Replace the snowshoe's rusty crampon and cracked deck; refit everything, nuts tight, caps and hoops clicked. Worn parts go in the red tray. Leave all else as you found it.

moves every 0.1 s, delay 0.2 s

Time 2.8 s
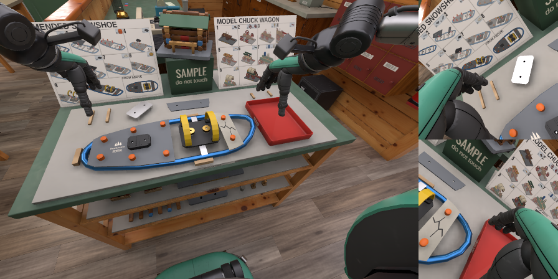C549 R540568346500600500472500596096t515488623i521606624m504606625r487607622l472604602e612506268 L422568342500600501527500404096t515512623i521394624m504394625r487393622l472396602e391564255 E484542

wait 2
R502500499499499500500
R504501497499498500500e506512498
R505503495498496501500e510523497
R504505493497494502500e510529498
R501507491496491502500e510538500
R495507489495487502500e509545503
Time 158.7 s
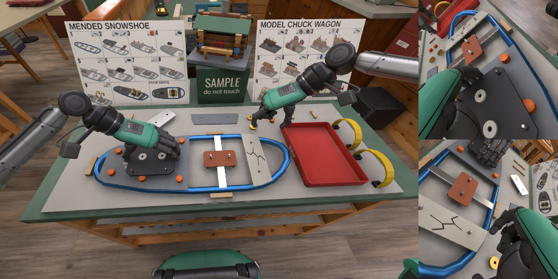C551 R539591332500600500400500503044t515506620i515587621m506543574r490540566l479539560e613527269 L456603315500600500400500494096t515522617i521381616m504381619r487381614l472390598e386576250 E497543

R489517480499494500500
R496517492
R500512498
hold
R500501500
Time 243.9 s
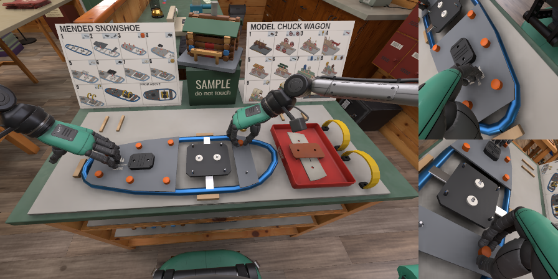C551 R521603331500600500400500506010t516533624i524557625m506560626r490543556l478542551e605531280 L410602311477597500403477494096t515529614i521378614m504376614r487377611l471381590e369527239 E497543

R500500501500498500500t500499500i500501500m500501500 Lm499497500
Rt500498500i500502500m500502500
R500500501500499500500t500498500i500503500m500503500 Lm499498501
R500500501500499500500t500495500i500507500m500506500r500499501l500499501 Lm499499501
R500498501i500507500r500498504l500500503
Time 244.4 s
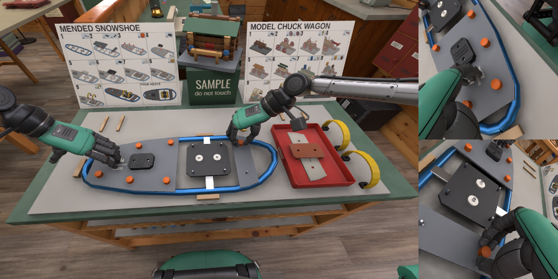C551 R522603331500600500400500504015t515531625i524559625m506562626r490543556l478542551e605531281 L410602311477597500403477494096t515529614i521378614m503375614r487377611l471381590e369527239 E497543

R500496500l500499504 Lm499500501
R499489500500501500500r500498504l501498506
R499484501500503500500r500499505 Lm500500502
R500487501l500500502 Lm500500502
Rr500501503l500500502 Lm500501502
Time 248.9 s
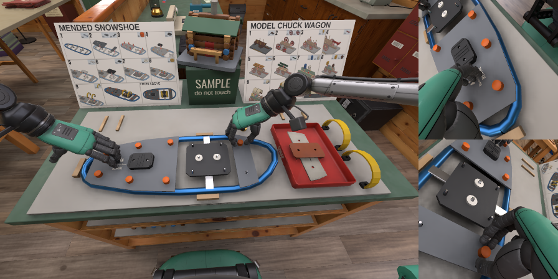C551 R521603331500600499400500506017t515531625i524563625m506562626r490540566l479539560e605531280 L411602311477597500403477494096t515529614i521378614m504377615r487377611l471381590e369527239 E497543

Rt500503500i500495500m500499499
Rt500500499i500495500
Rt500503499i500499500m500497499
Rt500508498i499498499m500494498r500500499l500500499
Rt500507499m500494499r500500497l500500497
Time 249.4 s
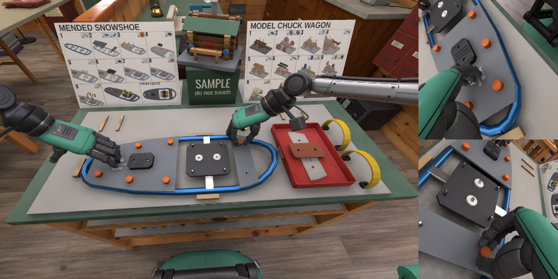C551 R521603331500600499400500506012t515532625i524558626m506560626r490540566l479539560e605531280 L411602311477597500403477494096t515529614i521378614m504377615r487377611l471381590e369527239 E497543

hold
R500499501501499500500r500500497l501500497 Lm500508504
R500499502r500501498
R500498502r500501498l500501498
R499497501t500506498i500497499r500501498
Rt500507498m499494497
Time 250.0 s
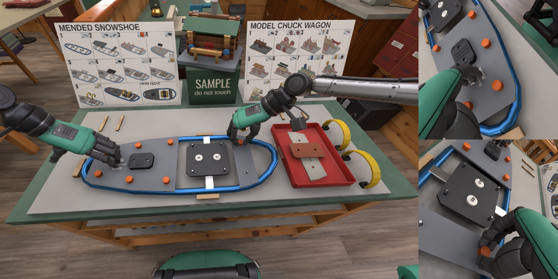C551 R521603332500600500400500505011t515533625i524559626m507560627r490540562l479539556e605531280 L411602311477597500403477494096t515529614i521378614m504377615r487377611l471381590e369527239 E497543

Ri499496499r500501498l500500499
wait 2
Rt500504499i500498499m500497499
R500498501500499500500t500501500i501500500m501500500r500500501
Rt500499500i500501500m500501500 Lm500508505
R499497501500499500500t500498500i500502500m500502500
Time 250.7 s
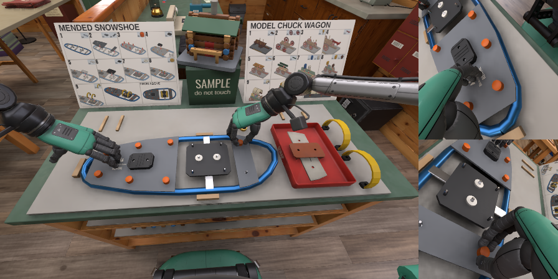C551 R521602331500600500400500505012t516533625i524559626m506560627r490542559l478540554e605531280 L411602311477597499403477494096t515529614i521378614m504377615r487377611l471381590e368527239 E497543

R499490501500500500500t500498500i499502500m499502500
R499481501500501500500t500497500i500503500m500503500
R501474503500503500500t500493500i500508500m500508499r500500502l500500502e502487496
R504474507500503500500t500494500m500506499r500498503l500500503e501487497
R515485523499504500500t500497499m500504499r500498503e499496501
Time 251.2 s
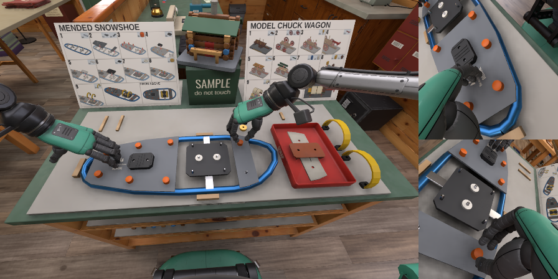C551 R522596332500600501400500506021t515528625i524563626m506565626r490542561l478540555e606529279 L411602311477597500403477494096t515529614i521378614m504378615r487377611l471381590e368527239 E497543

R526499539499505500500r500499503e496504505 Lm500508503
R532508549499506500500l500500502
R533512551500505499500r500500502
R533517550500504499500 Lm500507503
R532515549501504499500l501499501
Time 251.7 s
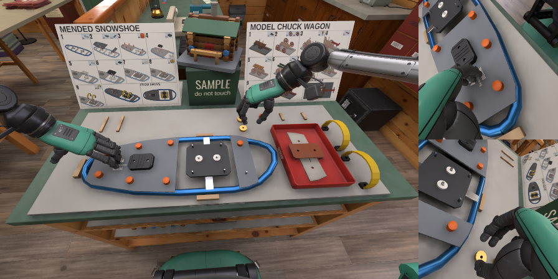C550 R534595351500600500401500515028t515526624i524568626m506569625r490540565l478540558e603530282 L411603311477597499403477494096t515529614i521378614m504378615r487377611l471381590e368526239 E497543

R528513544501504499500
R522510536501503499500e480508516 Lm500507504
R512505521501502500500e488503509
R504501508
hold
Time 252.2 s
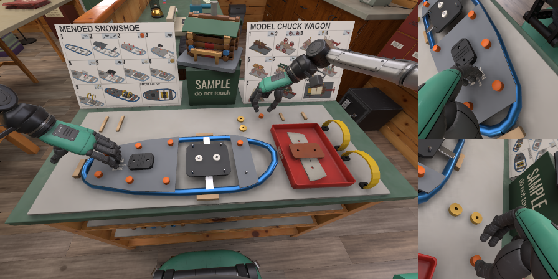C551 R547600370499600500402499520028t515526624i524568626m506569625r490540566l479539559e594535290 L411602311477597499403477494096t515529614i521378614m504378615r487377611l471381590e368527239 E497543

hold
R500511501500500499500i500499500
R501521501m500499500
R500524500
R500519500500501499500
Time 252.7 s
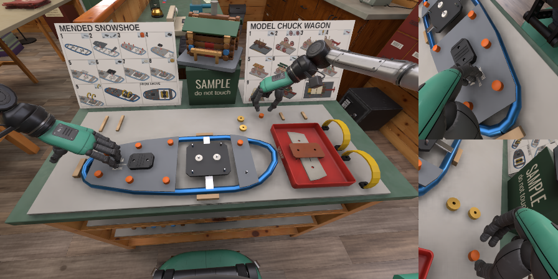C551 R548604370500600500402500520028t515526624i524568626m506569625r490540566l479539559e593537291 L411602311477597500403477494096t515529614i521378614m504377615r487377611l471381590e369527239 E497543

R499511500
hold
hold
Rt500502501i500495500m501497500
R500501501t500504501i500493500m501495500
Rt500504500i500493499m500495500
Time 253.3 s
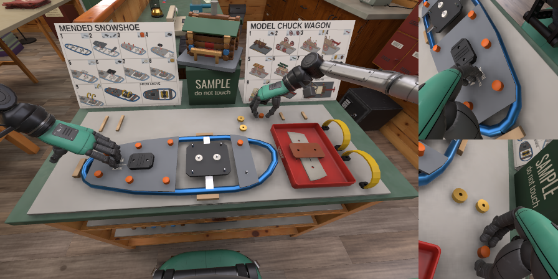C551 R548609370501600500402501521026t515526624i524566626m506567625r490540566l479539559e592539291 L411602311477597499403477494096t515529614i521378614m504377615r487377611l471381590e369527239 E497543

Rt499506500i500493500m500494500
Rt499506500i500494500m500495500
Ri499494500m500494500 Lm500508505
Rt500502499m500499499
Rt501507498i499496499m500497499
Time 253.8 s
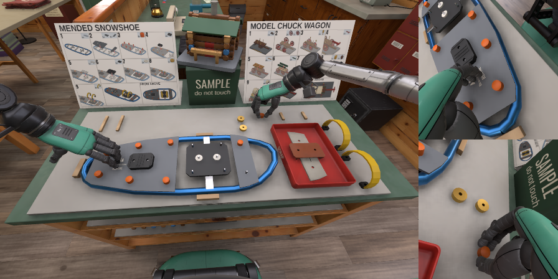C551 R548609370501600500402501521012t515532625i524557626m507560626r490540566l479539559e592539291 L411602311477597500403477494096t515529614i521378614m504377615r487377611l471381590e369527239 E497543

Rt502512496i499496498m500496498r500501498l500500498
Rt502514496i499494498m499495498r500500497
R499499500i499494497m499494497l501500497
R499490499r500500497
R498479496500499500500r500500497l501501497 Lm500508503
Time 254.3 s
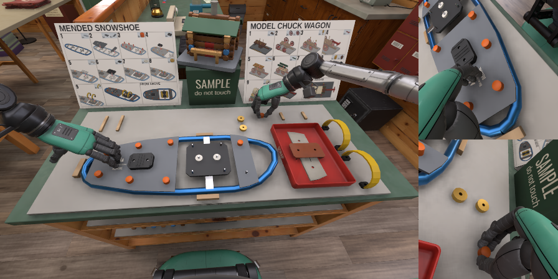C551 R548609370501600500402501521010t515533624i524556626m506559626r490540563l479539557e592539291 L411602311477597500403477494096t515529614i521378614m504378615r487377611l471381590e369527239 E497543

R493473484500498501500i498494498r500500497e515482490
R486475468499496501500 Lm500507503
R482479457499496500500t501512496r500500497l500500498
R481484453499497500500
R480487452499498500500
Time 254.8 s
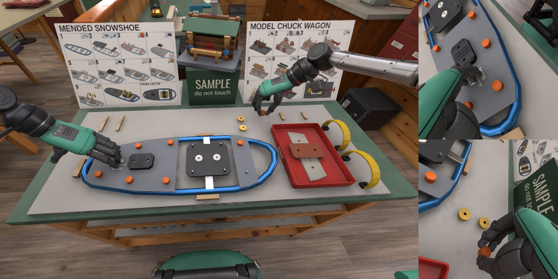C551 R543598359501600500401500517010t515533624i524556626m506559625r491540559l479540554e601532284 L411602311477597499403477494096t515529614i521378614m504378615r487377611l471381590e369527239 E497543

R480489451499498500500t500511497r499501499l500501498e520492476
R480490450499497501500e517494478
R480491450499497501500e516495477
R480494450499497500500r500501499l500501499
R479494451 Lm501507504
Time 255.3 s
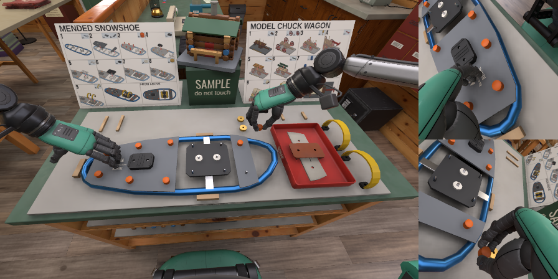C551 R534592333500600500401500512010t514533624i524556626m506559625r490541557l479541551e612529271 L411602311477597499403477494096t515529614i521378614m504378615r487377611l471381590e369527239 E497543

R479499450499497500500
R480501452499497501500r500502499
R484508462499496501500
R489514474
R494511488499498500500
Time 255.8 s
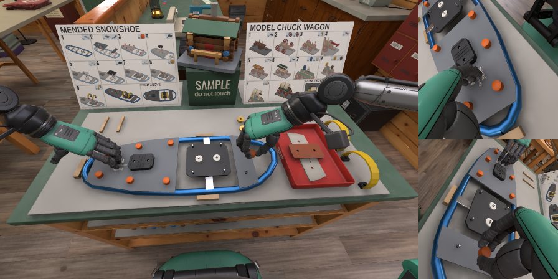C550 R524593309500600501400500508010t514533624i524556626m506559625r490543556l478542551e616531264 L411603311477597499403477494096t515529614i521378614m504377615r487377611l471381590e369526240 E497543

hold
hold
Lm500507505
R499501500
R500508499
R500515499e498501503
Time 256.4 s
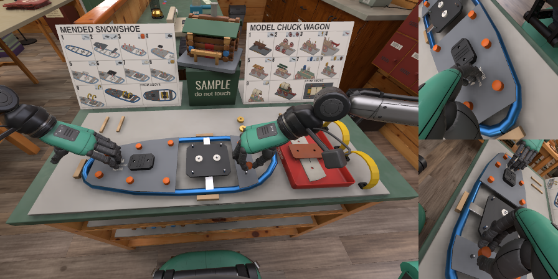C550 R523595306500600500400500506010t514533624i524556626m506559625r490543556l478542551e616531264 L411603311477597499403477494096t515529614i521378614m504377615r487377611l471381590e369526240 E497543

R500517500e499500503
R499514501
R499511501 Lm500507503
R499508500
R499505500
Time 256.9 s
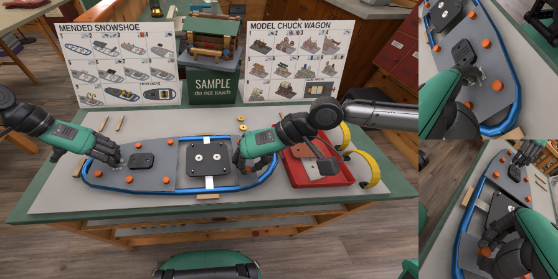C551 R523601305500600500400500506010t514533624i524556626m506559625r490543556l478542551e616531265 L411602311477597500403477494096t515529614i521378614m504377616r487377611l471381590e368527239 E497543

hold
hold
hold
R500500500500499500500t500506499i499497499m500497499
R500500501500498500500t500501500i500500501m500499500
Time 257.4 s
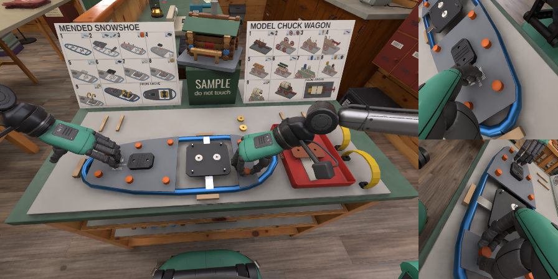C551 R523603305500600500400500506010t514533624i524556626m506559625r490543556l478542551e615532265 L411602311477597500403477494096t515529614i521378614m504378615r487377611l471381590e368527239 E497543

Rt500499500i500501500m500501500
R499500500500499499500t500499500i500501500m500502500
R499500500499499499500t500498499i500502499m500502499
R499500501499498500500t500498500i500503500m500503500
R499498501t501494500i500510500m500506500r500499504l500499503
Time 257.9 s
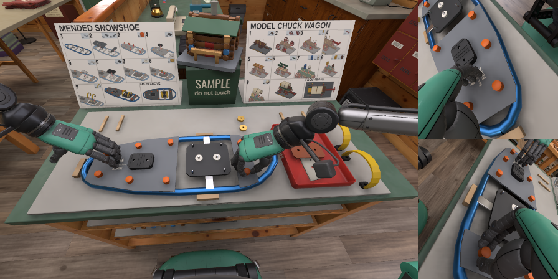C551 R523603305500600500400500504014t514531625i524558626m506561626r490543556l478542551e615532266 L411602311477597500403477494096t515529614i521378614m504378615r487377611l471381590e368527239 E497543

R499495501t501496500
R499488500500502500500r500498507l501498506
R499484501500503500500i500502500l500499503
R500488501r499501503
R500495501500501500500r500500502l500500502
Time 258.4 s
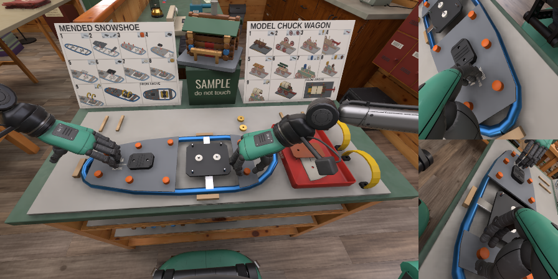C551 R523600305500600499400500504026t515526624i524568626m506567625r490541562l479540555e616531265 L411602311477597499403477494096t515529614i521378614m504378615r487377611l471381590e368527239 E497543

Rr500500502
hold
Rr500499501l500500502
R504500503500500499500r500499501
R509501505
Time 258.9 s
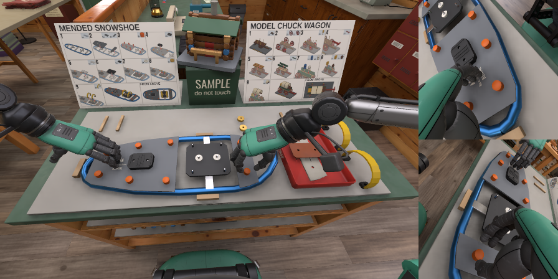C551 R523598305500600500400500505026t515526624i524568626m506568625r490541565l478540558e616531264 L411602311477597500403477494096t515529614i521378614m504378615r487377611l471381590e368527239 E497543

R511501506l501500501
R511503505
R507505504
R502506502
R499507501
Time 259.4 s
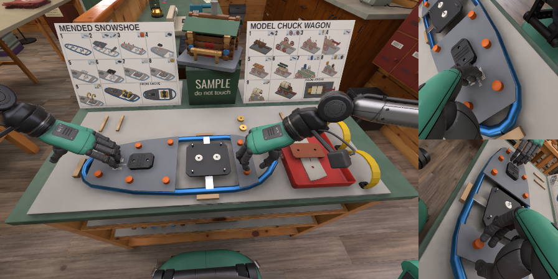C551 R528599307500600500400500505026t515526624i524568626m506568625r490540566l479539560e617532261 L411602311477597500403477494096t515529614i521378614m504378615r487377611l471381590e368527239 E497543

R499507501
R500508501 Lm501507503
R500509500
R501509500i500501500
hold
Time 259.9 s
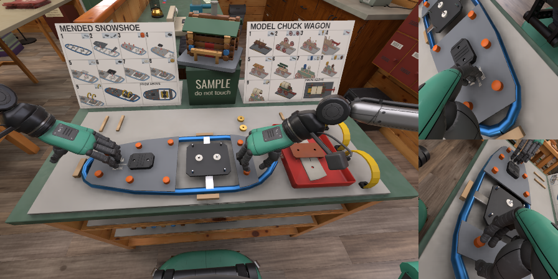C551 R527600308499600500400499505025t515526624i524566625m506568625r490540566l479539560e617532262 L411602311477597500403477494096t515529614i521378614m504377614r487377611l471381590e369527240 E497543

R502503501i500503501
R502497501 Lm501508504
R501494501
R498492500
R493494498i500499500
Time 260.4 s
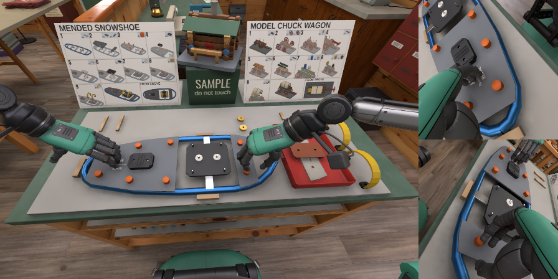C551 R528599308500600500400500505027t515526624i524568626m506568625r490540566l479539560e617532261 L411602311477597499403477494096t515529614i521378614m504378614r487377611l471381590e368527239 E497543

R489497496 Lm500507505
R487500496e495495509
R488501497
R492505498
R497511499
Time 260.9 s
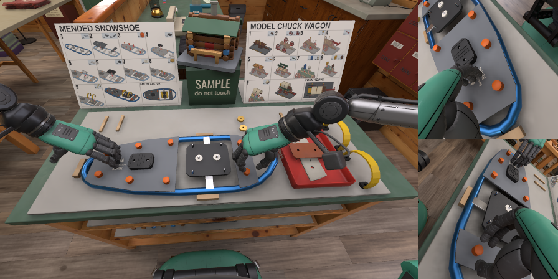C550 R523598306501600500400501505026t515526624i524568626m506568625r490540566l479539560e616531264 L411602311477597500403477494096t515529614i521378614m504377615r487377611l471381590e369526239 E497543

R500513500
R500513501
R499509501
R499503501
hold
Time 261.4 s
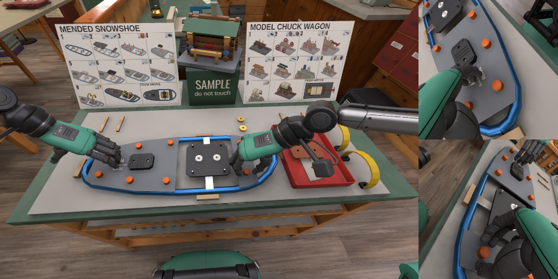C550 R523604306500600500400500505026t515526624i524567626m506567625r490540566l479539560e615532266 L411602311477597500403477494096t515529614i521378614m504378615r487377611l471381590e369527239 E497543

hold
Rt500502500i500497500m500497500
Rt500505500i500494500m500495500 Lm500508503
Rm500495500
Rt500504500i500494500m500495500
Rt500504500i500494500m500495500
Rt500504500i500494500m500495500
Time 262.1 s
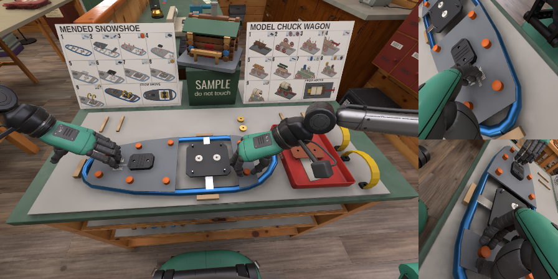C550 R523604306500600500400500505017t515531624i524562626m506563625r490540566l479539560e615532266 L411603311477597499403477494096t515529614i521378614m504378615r487377611l471381590e369526239 E497543

Rt500499500i500494500m500499500
Rt501503499i499498499m500498499l500500499
Rt501507498i499497498m500497498r500500497l500500497 Lm501507504
R500500501501500500500t501506498i499499498
R500498501t500504499m500498499r500500497
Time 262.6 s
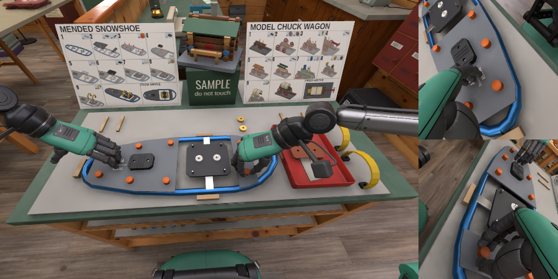C550 R523604306500600500400500505012t515532624i524557626m506560626r490540566l479540559e615532266 L411603311477597499403477494096t515529614i521378614m504378614r487377611l471381590e369526240 E497543

R500497500i500497499r500501498l500500498
R500497501r500501498
Rt500504499l500501498
Rt500505499i499496499m500496498r500501498 Lm500508505
hold
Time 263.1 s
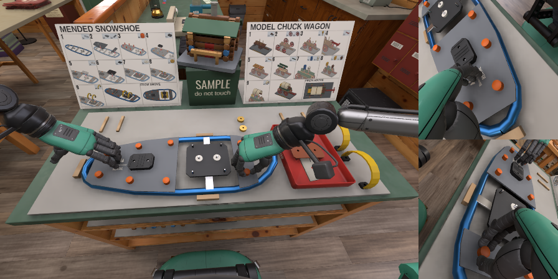C551 R523603306500600501400500505012t515533624i524558626m506560626r490541561l478540556e616532265 L411603311477597499403477494096t515529614i521378614m504377614r487377611l471381590e369526239 E497543

Rl500500499
Rt500503499i499497499m500497499
Rt500501500i500499500m500499500
Rt500499500i500501500m500501500l500500501
R499499500500499500500t500499500i500501500m500501500
R499497500t500498500i500502500m500502500
R499489500t500497500i500502500m500503500
R499480501500501500500t500494500i500507500m500506500r500499501 Lm500507503
